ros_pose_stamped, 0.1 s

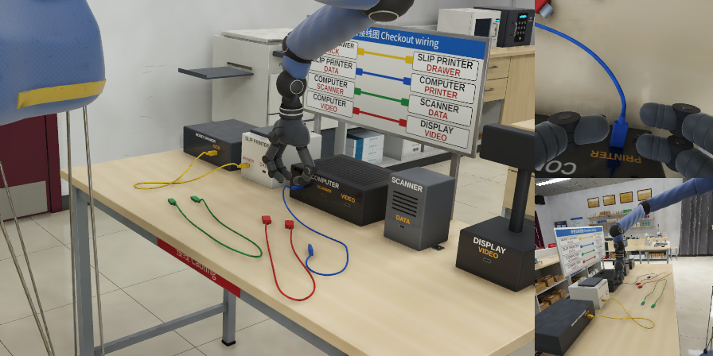R 763 -125 865, 7 1 -100, 4 100 1, 24, tips 0 -24 159, 15 23 160, -15 22 160. Base. Camera -562 -1204 1426, 72 63 -31, 67 -74 4
pose: {position: {x: 0.7625, y: -0.1247, z: 0.8648}, orientation: {x: 0.020, y: 0.999, z: 0.003, w: 0.034}}
gripper: {position: 0.0242}
thumb: {thumb_x: 0.0000, thumb_y: -0.0242, thumb_z: 0.1588}
index: {index_x: 0.0152, index_y: 0.0225, index_z: 0.1600}
middle: {middle_x: -0.0152, middle_y: 0.0224, middle_z: 0.1599}
base: {forward: 0.0000, left: 0.0000, turn_left: 0.000}

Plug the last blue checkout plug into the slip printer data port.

pose: {position: {x: 0.7407, y: -0.1218, z: 0.8895}, orientation: {x: 0.020, y: 1.000, z: 0.002, w: 0.009}}
gripper: {position: 0.0239}
thumb: {thumb_x: 0.0000, thumb_y: -0.0236, thumb_z: 0.1592}
index: {index_x: 0.0152, index_y: 0.0234, index_z: 0.1601}
middle: {middle_x: -0.0152, middle_y: 0.0229, middle_z: 0.1599}
